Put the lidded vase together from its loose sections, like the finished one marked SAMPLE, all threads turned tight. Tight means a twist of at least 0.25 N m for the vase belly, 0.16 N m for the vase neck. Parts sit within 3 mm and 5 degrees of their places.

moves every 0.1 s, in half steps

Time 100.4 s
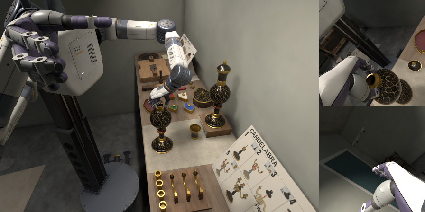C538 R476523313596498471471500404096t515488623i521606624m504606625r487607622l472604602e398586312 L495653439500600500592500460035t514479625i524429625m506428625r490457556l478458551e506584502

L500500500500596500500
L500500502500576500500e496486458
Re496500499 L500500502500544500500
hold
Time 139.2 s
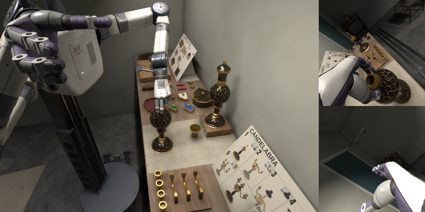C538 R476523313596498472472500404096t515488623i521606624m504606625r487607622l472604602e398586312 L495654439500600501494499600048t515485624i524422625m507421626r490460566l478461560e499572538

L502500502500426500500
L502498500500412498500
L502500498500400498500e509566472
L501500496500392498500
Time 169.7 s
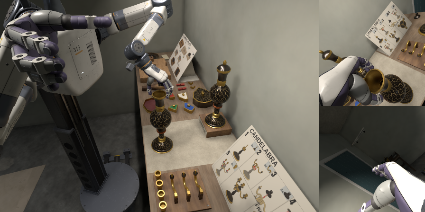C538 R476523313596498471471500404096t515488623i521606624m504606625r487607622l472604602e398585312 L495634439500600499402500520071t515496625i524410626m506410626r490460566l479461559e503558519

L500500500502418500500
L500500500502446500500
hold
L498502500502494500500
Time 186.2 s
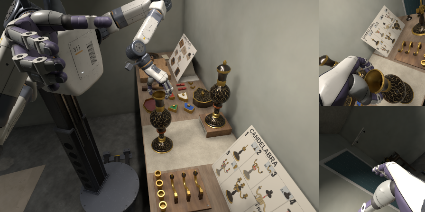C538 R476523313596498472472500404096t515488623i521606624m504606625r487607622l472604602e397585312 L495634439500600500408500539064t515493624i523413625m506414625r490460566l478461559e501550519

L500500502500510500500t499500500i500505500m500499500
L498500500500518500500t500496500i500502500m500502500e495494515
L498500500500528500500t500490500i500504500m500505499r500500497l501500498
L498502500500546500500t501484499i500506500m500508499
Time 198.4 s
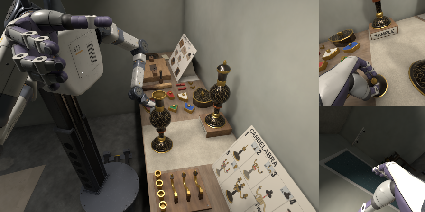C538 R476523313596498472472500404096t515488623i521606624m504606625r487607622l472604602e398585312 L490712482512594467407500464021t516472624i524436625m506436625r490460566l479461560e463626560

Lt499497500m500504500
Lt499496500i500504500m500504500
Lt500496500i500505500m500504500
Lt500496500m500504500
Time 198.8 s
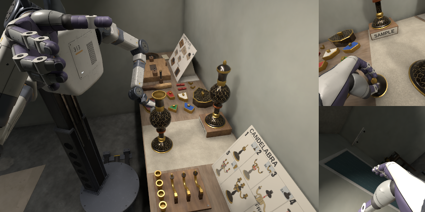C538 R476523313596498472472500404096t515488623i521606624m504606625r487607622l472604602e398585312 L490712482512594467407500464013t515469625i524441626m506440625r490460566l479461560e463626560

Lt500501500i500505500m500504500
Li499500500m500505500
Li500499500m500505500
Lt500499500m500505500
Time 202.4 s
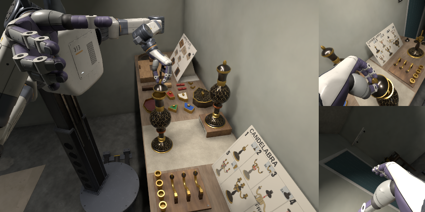C538 R476523313596498472472500404096t515488623i521606624m504606625r487607622l472604602e398585312 L498620444490593466404500529008t515468624i523443625m506447625r490457556l478458551e493588550

L483510477512500489500
L481514477510500488500
L489516486507498493500
L495518495
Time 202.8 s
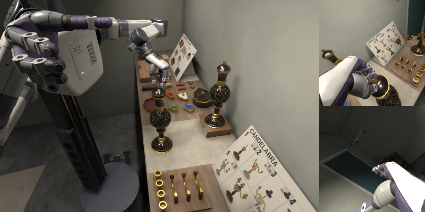C538 R476523313596498471471500404096t515488623i521606624m504606625r487607622l472604602e398585312 L495623440496596472404504529008t515468624i523443625m506447625r490457556l478458551e497589542

L498516500t500486496i498511496m500503499
L501516504
L500514502
hold
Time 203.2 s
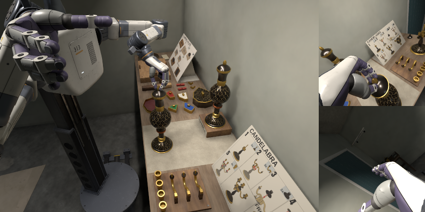C538 R476523313596498472472500404096t515488623i521606624m504606625r487607622l472604602e398585312 L496626441496596472404505529008t513468624i524444625m506447625r490457556l478458551e497591541

hold
L500502500
hold
Lt502487496
Lt501493498i499505498m500502499
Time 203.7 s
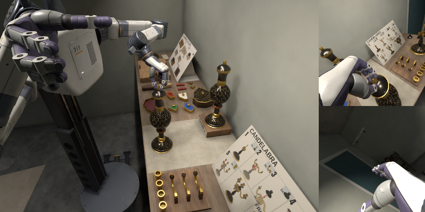C538 R476523313596498472472500404096t515488623i521606624m504606625r487607622l472604602e398585312 L495626441496596472404504529008t513468624i524444625m506447625r490457556l478458551e497591541

Lt499500500i500501500m500501500
Lt500502500i500498500m500498500
Lt500504500i500496500m500495500
Lt501509500i501488500m500484500r500501502l500501501
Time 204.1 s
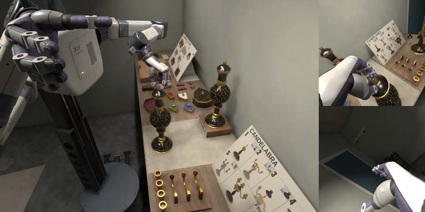C538 R476523313596498472472500404096t515488623i521606624m504606625r487607622l472604602e398585312 L495626441496596472404504529015t513472624i524440626m506443625r490457556l478458551e497591541

Lt501520500i499478500m500476500r500504504l501503503
Lt501513500i499482500m500480500r500501505l500501504
Lr500501503l501501503
Li500498500r500499505l501500506
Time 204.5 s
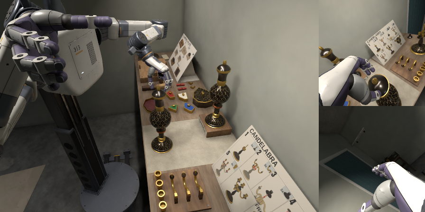C538 R476523313596498472472500404096t515488623i521606624m504606625r487607622l472604602e398585312 L495626441496596472404504529051t514486624i523420626m506421625r490459561l478460555e497591541

hold
Ll500500504
Lr500500502
Lr500501501
Lr500501501
L500486502r500501501
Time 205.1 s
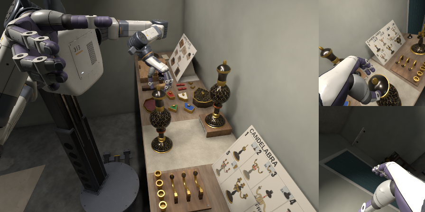C538 R476523313596498472472500404096t515488623i521606624m504606625r487607622l472604602e398585312 L495626441496596472404504529051t514486624i524421626m506420625r490459565l478461560e497591541

L501464506
L515462524498494500500e491472526
L539488554496482501500e469484561
L558528578494468501500e451506581
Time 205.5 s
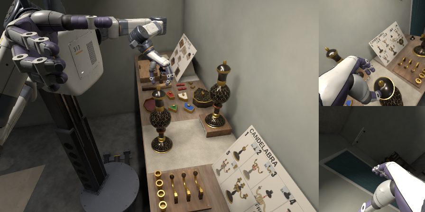C538 R476523313596498472472500404096t515488623i521606624m504606625r487607622l472604602e397585312 L499621445497596471403504524051t514486624i524421626m506420625r490460566l478461560e495587546

L566564587492460502500e442528579
L562588586493454503500e444534570
L553598583490452502500e444534558
L537602586490448502500e444532550
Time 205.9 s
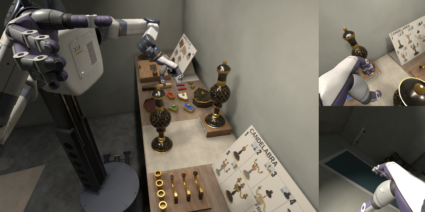C538 R476523313596498472472500404096t515488623i521606624m504606625r487607622l472604602e398585312 L511636462505594466400503494051t514486624i524421626m506420625r490460566l478461560e483593561

L516604591490446500500e445532543
L494602593489444498500e448530539
L476602596489444498500
L465596594491446498500
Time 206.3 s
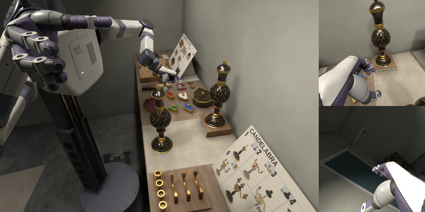C538 R476523313596498472472500404096t515488623i521606624m504606625r487607622l472604602e398585312 L512656480519591463409501458051t514486624i524421626m506420625r490460566l478461560e473599569

L457596594491446496500
L449592592491450496500
L442588589493454495500
L444576580495462495500
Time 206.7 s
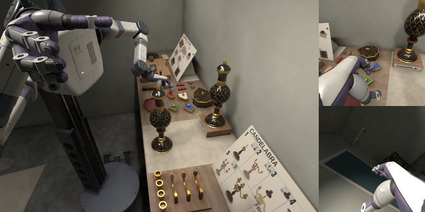C538 R476523313596498472472500404096t515488623i521606624m504606625r487607622l472604602e398585312 L503674499533588467429500430051t514486624i524421626m506420625r490460566l478461560e463604574

L450564567495470497500e477510509
L463548550498478498500
L476532533498486498500
L485520517
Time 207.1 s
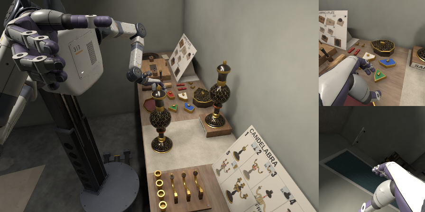C538 R476523313596498472472500404096t515488623i521606624m504606625r487607622l472604602e398585312 L495685510540587470441500419051t514486624i524421626m506420625r490460566l478461560e460606575

L493508507
hold
hold
hold
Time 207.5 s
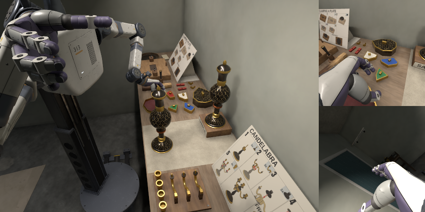C538 R476523313596498472472500404096t515488623i521606624m504606625r487607622l472604602e398585312 L495686511541586470442500419051t514486624i524421626m506420625r490460566l478461560e459606575

hold
hold
hold
hold
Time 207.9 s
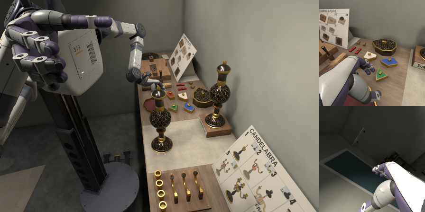C538 R476523313596498472472500404096t515488623i521606624m504606625r487607622l472604602e398585312 L495686511541586471442500419051t514486624i524421626m506420625r490460566l478461560e459606575

hold
hold
hold
hold
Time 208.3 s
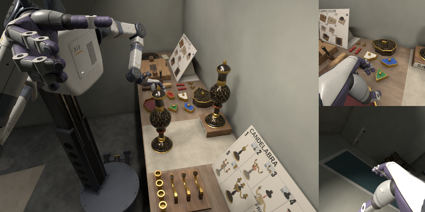C538 R476523313596498472472500404096t515488623i521606624m504606625r487607622l472604602e398585312 L495686511541586471442500419051t514486624i524421626m506420625r490460566l478461560e459606575

done
